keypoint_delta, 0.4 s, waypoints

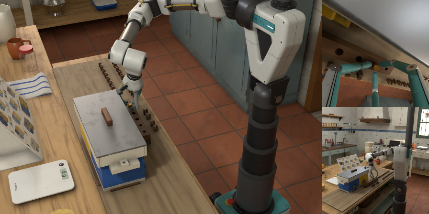R -149 1133 1638, -13 93 35, -33 -37 87, 24, tips 0 -17 199, 17 9 200, -16 9 199. Base. Camera 1212, -1 57 82, 100 2 0

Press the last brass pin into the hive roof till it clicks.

R499502501498498508504504493t500503501i495497500m504498500 B500500500
